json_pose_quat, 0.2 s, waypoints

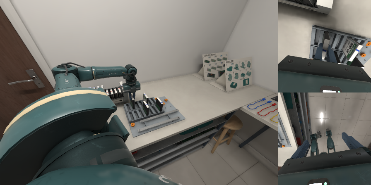R 398 -123 313, 0 0 -100, 0 -100 0, 110. L 344 517 109, 0 0 -100, 96 -27 0, 14. Base. Head 54 36. Camera 81 71 533, 48 65 -59, 81 -59 0
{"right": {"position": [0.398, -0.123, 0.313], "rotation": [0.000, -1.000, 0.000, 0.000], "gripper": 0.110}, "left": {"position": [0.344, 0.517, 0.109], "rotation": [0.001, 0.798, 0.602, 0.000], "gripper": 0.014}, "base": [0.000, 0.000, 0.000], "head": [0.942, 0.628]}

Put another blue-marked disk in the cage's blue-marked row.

{"right": {"position": [0.398, -0.124, 0.313]}, "left": {"position": [0.344, 0.518, 0.156], "gripper": 0.000}, "head": [0.939, 0.628]}
